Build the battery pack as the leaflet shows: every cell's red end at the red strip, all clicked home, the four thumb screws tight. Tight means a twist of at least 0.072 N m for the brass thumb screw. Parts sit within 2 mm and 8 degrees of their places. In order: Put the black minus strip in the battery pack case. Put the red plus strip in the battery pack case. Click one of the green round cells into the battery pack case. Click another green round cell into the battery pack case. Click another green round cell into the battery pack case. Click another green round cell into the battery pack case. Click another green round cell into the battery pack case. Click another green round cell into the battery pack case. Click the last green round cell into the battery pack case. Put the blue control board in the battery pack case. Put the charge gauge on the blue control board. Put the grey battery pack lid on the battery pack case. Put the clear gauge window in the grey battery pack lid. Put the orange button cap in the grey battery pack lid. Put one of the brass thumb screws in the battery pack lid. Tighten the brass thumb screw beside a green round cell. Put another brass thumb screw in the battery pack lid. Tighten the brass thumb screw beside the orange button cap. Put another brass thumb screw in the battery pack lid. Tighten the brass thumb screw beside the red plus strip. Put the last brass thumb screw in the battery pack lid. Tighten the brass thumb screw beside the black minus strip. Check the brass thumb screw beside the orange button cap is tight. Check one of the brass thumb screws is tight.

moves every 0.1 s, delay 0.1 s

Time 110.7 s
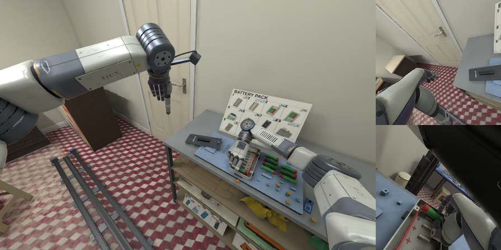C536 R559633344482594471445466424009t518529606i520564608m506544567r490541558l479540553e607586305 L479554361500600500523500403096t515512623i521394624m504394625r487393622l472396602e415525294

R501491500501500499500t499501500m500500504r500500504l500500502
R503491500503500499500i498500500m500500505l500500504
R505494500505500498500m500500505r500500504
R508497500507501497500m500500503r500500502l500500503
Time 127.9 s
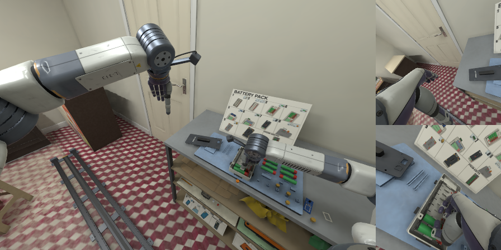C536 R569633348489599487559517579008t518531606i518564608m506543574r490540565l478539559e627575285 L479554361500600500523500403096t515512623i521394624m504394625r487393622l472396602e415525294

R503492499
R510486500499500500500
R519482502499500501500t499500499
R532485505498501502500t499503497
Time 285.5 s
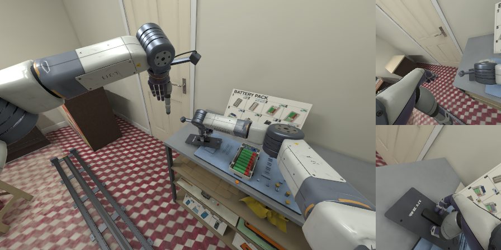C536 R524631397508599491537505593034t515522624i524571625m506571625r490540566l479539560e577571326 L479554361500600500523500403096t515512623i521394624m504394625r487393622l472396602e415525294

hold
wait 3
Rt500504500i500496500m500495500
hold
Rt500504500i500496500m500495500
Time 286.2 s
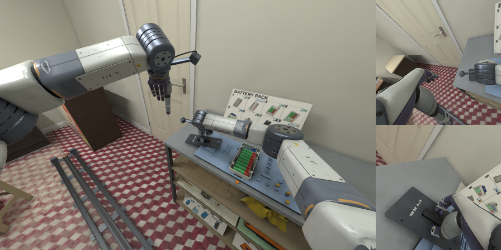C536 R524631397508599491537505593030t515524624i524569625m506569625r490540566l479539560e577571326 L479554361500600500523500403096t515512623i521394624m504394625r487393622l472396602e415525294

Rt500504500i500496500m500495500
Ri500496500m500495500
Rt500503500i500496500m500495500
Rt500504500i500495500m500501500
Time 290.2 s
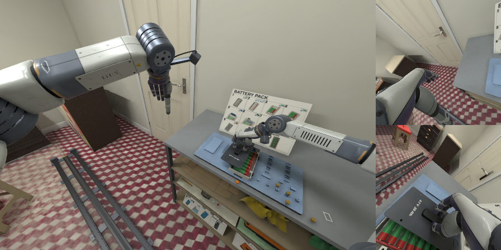C536 R567620365500600501421499561016t515529624i523561625m506561626r490542556l478542551e630561283 L479554361500600500523500403096t515512623i521394624m504394625r487393622l472396602e415525294

hold
R500501500
hold
hold
hold
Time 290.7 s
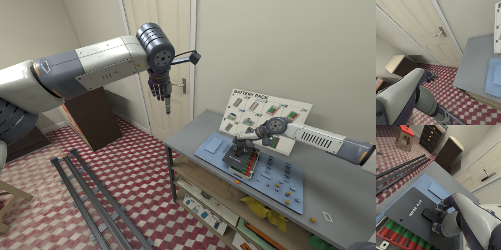C536 R568622365500600501420499560016t515529624i523561625m506561626r490542556l478542551e630562283 L479554361500600500523500403096t515512623i521394624m504394625r487393622l472396602e415525294

hold
R501500499
R503501498
R506502496
R510503494500499500500
R514504490501498500500
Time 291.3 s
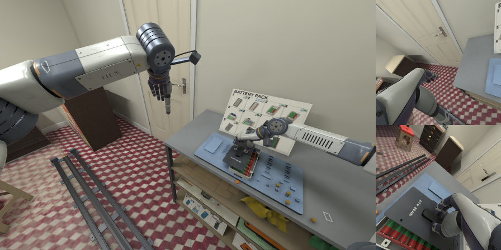C536 R569622364500600501420499560016t515529624i523561625m506561626r490542556l478542551e631561281 L479554361500600500523500403096t515512623i521394624m504394625r487393622l472396602e415525294

R517505488501498500500
R515506489
R511506492500499500500
R505505496
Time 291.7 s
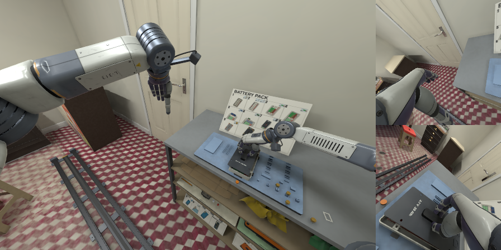C536 R575624360500600502419499558016t515529624i523561625m506561626r490542556l478542551e633560276 L479554361500600500523500403096t515512623i521394624m504394625r487393622l472396602e415525294

R502504498
R500504500
R500504500
hold
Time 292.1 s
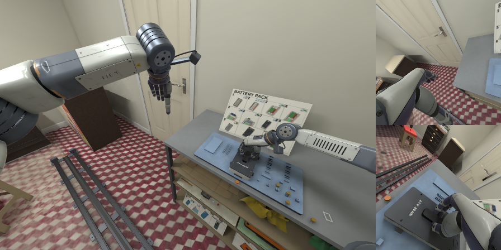C536 R576626359500600502418499558016t515529624i523561625m506561626r490542556l478542551e633560276 L479554361500600500523500403096t515512623i521394624m504394625r487393622l472396602e415525294

R500501500
Rt501520494m500489495r500501500
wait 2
Rt500510498i499495499m499494498
Rt499500500i500500501m499500500r500499500
Rt500498500i500502500m500502500
R501501500t500496500i500504500m500504500
R501499500t500491499i500511499m500511499r500499502l500499501
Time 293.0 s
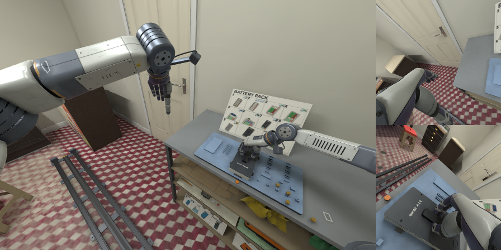C536 R576626360500600502418499558020t515527625i523563626m506563626r490542556l478542551e633560276 L479554361500600500523500403096t515512623i521394624m504394625r487393622l472396602e415525294

R501497500t500490500r500499504l500500503
R500493500t500493500i500506500l500499504
R500490500t500500501m500502500r500499506
R499491500t500503500l501497504
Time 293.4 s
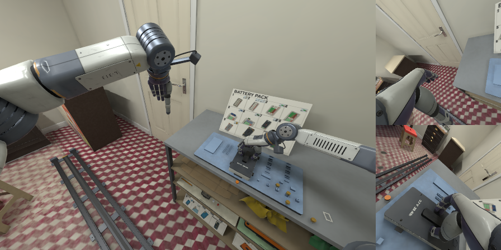C536 R576625359500600502418499558039t515518624i523573625m506573625r490541560l478541555e633560275 L479554361500600500523500403096t515512623i521394624m504394625r487393622l472396602e415525294

R500493500r500500504l501498503
Rr500500502l501499503
R500498500r500500502
hold
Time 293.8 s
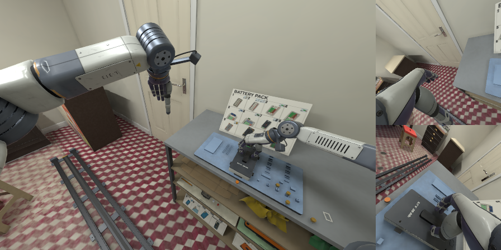C536 R576622359500600502418499558036t515521624i523573626m506573625r490540566l479539559e633559275 L479554361500600500523500403096t515512623i521394624m504394625r487393622l472396602e415525294

Rl500500501
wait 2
Rt500499500i500501500m500499500
Rt500492501i499509501m500491496
Rt500480501i496521501m499476478
Rt500472499i495525499m500474462
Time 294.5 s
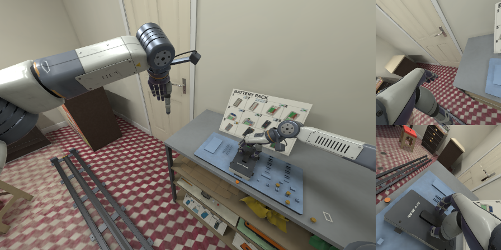C536 R576622359500600502418499558044t515513625i522583627m505561617r490540566l479539560e633559275 L479554361500600500523500403096t515512623i521394624m504394625r487393622l472396602e415525294

Rt500475498i494523497m501483459
Ri495513497m501494476
Rm500499489
Rm500500495
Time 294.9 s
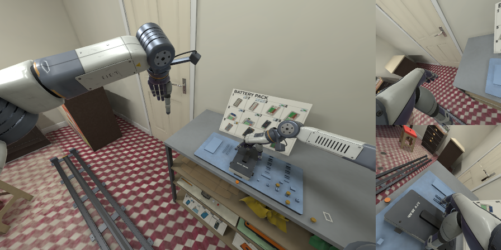C536 R576622359500600502418499558071t515488623i515606624m506543577r490540566l479539560e633559275 L479554361500600500523500403096t515512623i521394624m504394625r487393622l472396602e415525294

hold
R501500500t500515501i500488502
R502500499t500516500
R504500496500499500500t500514497i500487500
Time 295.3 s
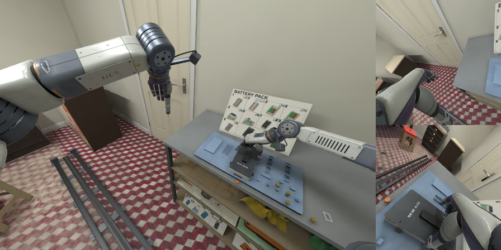C536 R576622359500600502418499558051t515502624i515594626m506544574r490540566l479539560e634559275 L479554361500600500523500403096t515512623i521394624m504394625r487393622l472396602e415525294

R507500492t500509492i500489491
R511500487500499500500t501512484i500489486
R516500482500498500500t501511486i501489484
R521500476t500511490i501490490
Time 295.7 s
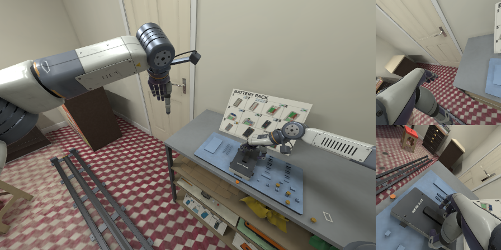C536 R580622355500600502417499556031t516515610i515580612m506544574r490540566l479539560e635558270 L479554361500600500523500403096t515512623i521394624m504394625r487393622l472396602e415525294

R526500470500497500500t500509497i501490496
R531499465499497500500t500502499i501497499r500500499
R536500460499496500500t501502500i501496500r499500500e507489457
R539500456499496500500i500498500
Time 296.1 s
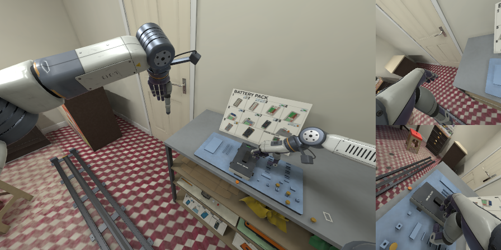C536 R592622342500600502415499553021t516521606i517572608m506544574r490540566l479539560e638553256 L479554361500600500523500403096t515512623i521394624m504394625r487393622l472396602e415525294

R540500455499495500500
R541500454499495500500
R541500455499495500500t500504499i501495499m500500498r500500499l500500499
R541500455499496500500t500501500i500499500m501500500r501500500l501500500
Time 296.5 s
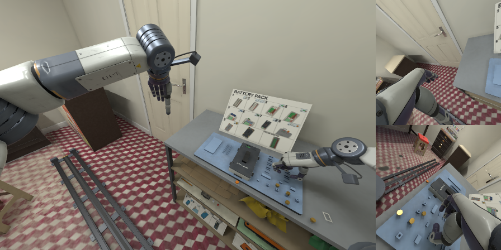C536 R608622324500600502412499547017t517524606i517569608m506544574r490540566l479539559e638549238 L479555361500600500523500403096t515512623i521394624m504394625r487393622l472396602e415525294

R541500454499496500500t500503499i501497499m500500499r501500499l500500499
R539501455499496500500t500499500i500502500m500500501r500500501l500500501
R539502456499495499500
R535508462499496499500
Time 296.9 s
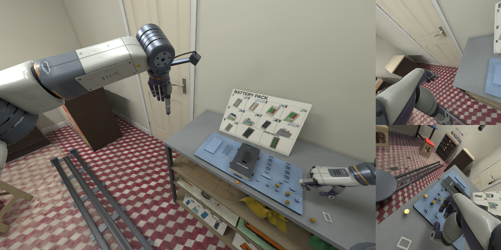C536 R625623304500600501409500541016t517524606i517569607m506544574r490540566l478539560e635547224 L479555361500600500523500403096t515512623i521394624m504394625r487393622l472396602e415525294

R529517468499497500500
R519525479499498500500
R510529489
R504526496
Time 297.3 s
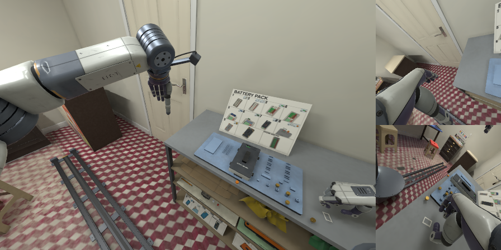C536 R632631297500600500408500539017t517524606i517569607m506544574r490540567l478539560e635549221 L479555361500600500523500403096t515512623i521394624m504394625r487393622l472396602e415525294

R501519499
R500511500
R500505500
R500502500
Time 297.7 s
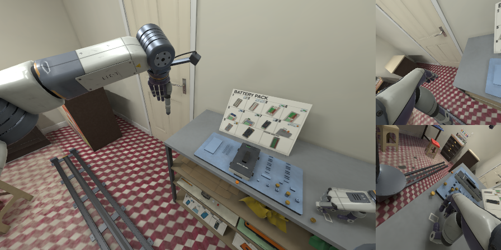C536 R632636297500600500408500539017t517524606i517569607m506544574r490540567l478539560e635551222 L479555361500600500523500403096t515512623i521394624m504394625r487393622l472396602e415525294

hold
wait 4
R500501500
R500503500
R499507501500499500500
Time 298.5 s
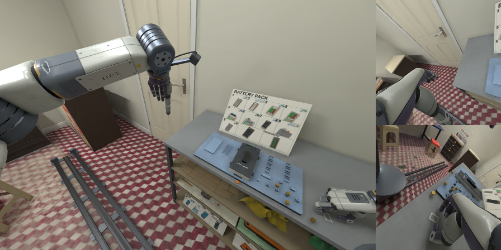C536 R632637297501600500408501539017t517524606i517569607m506544574r490540567l478539560e635551222 L479555361500600500523500403096t515512623i521394624m504394625r487393622l472396602e415525294

R499509501
R499509501
R500508500
R500505500
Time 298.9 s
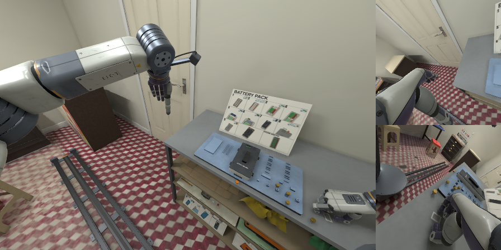C536 R632640297501600500408501538017t517524606i517569607m506544574r490540567l478539560e636552224 L479555361500600500523500403096t515512623i521394624m504394625r487393622l472396602e415525294

R500503500
hold
hold
Rt500505500i500496501
hold
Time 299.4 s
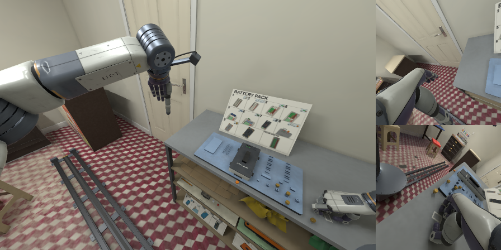C536 R632641297501600500408500538016t517525606i517568607m506544574r490540567l478539560e636552224 L479555361500600500523500403096t515512623i521394624m504394625r487393622l472396602e415525294

Ri500496501
Ri500495500
Rt500502500
Ri500495500
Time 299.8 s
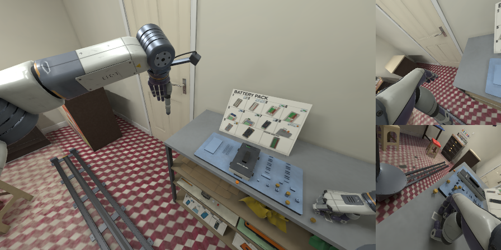C536 R632641297501600500408500538008t517530606i518562607m506544574r490540567l478539560e636552224 L479555361500600500523500403096t515512623i521394624m504394625r487393622l472396602e415525294

Rt500503500i500496500
Rt500499500i500500501r500500499
Rt500502499i500498499m500500499r500500498l501500498
Rt501503498i501497498m500500497r500500497l501500497
Rt501504498i501496498r500500497
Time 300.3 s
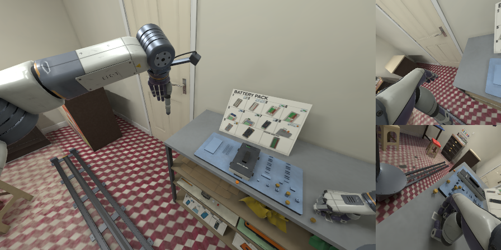C536 R632641297501600500408500538007t517530606i518561607m506544573r490540565l479539559e636552224 L479555361500600500523500403096t515512623i521394624m504394625r487393622l472396602e415525294

Rm500500497r500500497l501500497
Rt500503499m500500497r500500497
Rm500500497r500500497l500500498
Rm500500497r500500497l500500498
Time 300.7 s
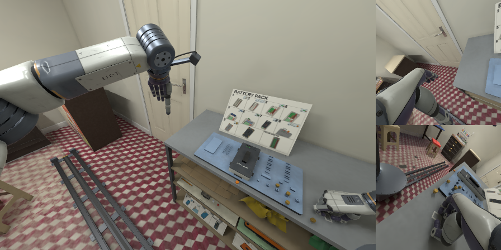C536 R632641297501600500408500538006t518531606i518562608m506544569r490540562l479539556e636552224 L479555361500600500523500403096t515512623i521394624m504394625r487393622l472396602e415525294

hold
Rm500500497r500501498l500501498
R500499500
R500497500
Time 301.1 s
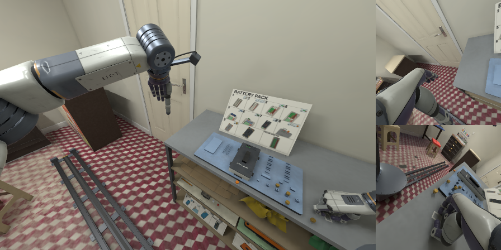C536 R632641297501600500408501538006t518531607i518561608m506544565r490540558l479540553e636552224 L479555361500600500523500403096t515512623i521394624m504394625r487393622l472396602e415525294

R500494500m500501499r500501499l500501499
R500490500
R500486500
R500481500r500501499
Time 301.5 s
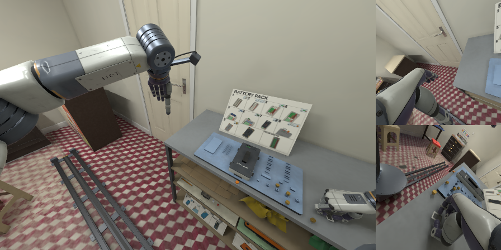C536 R632637297501600500408501538007t518531607i518561608m506545564r490541558l478541552e635551223 L479555361500600500523500403096t515512623i521394624m504394625r487393622l472396602e415525294

R500476500
R499472502500501501500
R498469504500502501500
R495474511500506500500
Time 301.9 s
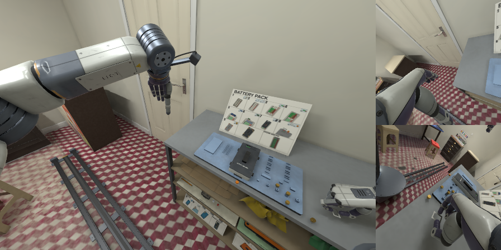C536 R631627298500600500408500539007t518531607i518561608m506545564r490542557l478541552e634548220 L479555361500600500523500403096t515512623i521394624m504394625r487393622l472396602e415525294

R490484520500513500500
R483493532500520500500
R478498542500526500500
R475500549500530500500
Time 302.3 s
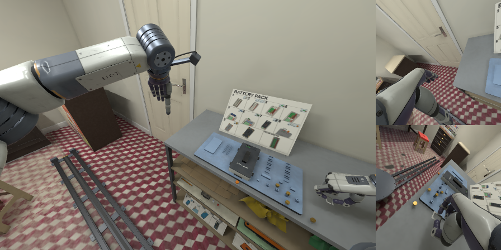C536 R626622309500600500420501560007t518531607i518561608m506545564r490542557l478541552e635546222 L479555361500600500523500403096t515512623i521394624m504394625r487393622l472396602e415525294

R473500552500533500500
R473500551500532500500
R476500545500529499500
R479500540501526499500
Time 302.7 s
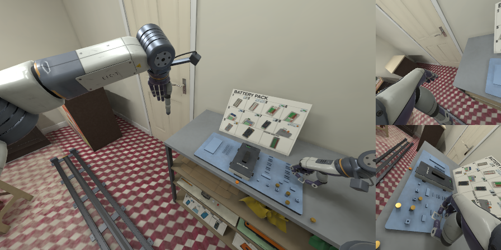C536 R616623327500600498451502587007t518531607i518561608m506545564r490542557l478541552e636540235 L479555361500600500523500403096t515512623i521394624m504394625r487393622l472396602e415525294

R479500538501524500500
R480500536501522500500e501497533
R480500534501521500500e503512528
R480500538501524500500
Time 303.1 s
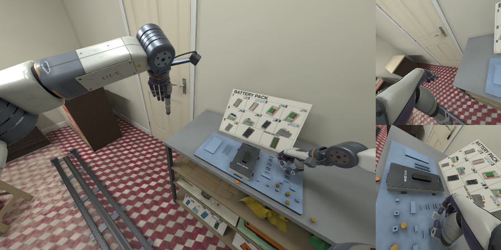C536 R608622341500600498479502598007t518531607i518561607m506545564r490542557l478541552e637538248 L479555361500600500523500403096t515512623i521394624m504394625r487393622l472396602e415525294

R477500545500529500500t499503498i500496499
R474500553500533500500
R473500556501535499500
R473501554501534499500
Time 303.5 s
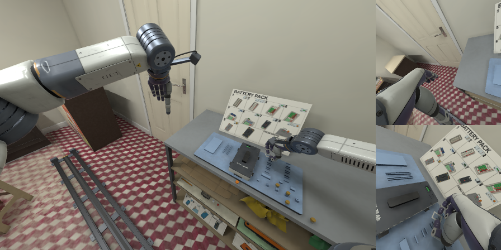C536 R598622360499600499520502598007t517531607i518562608m506545564r490542557l478541552e636555267 L479554361500600500523500403096t515512623i521394624m504394625r487393622l472396602e415525294

R473502551501533499500
R477506543500528500500
R482512532500521500500
R490516519499513499500
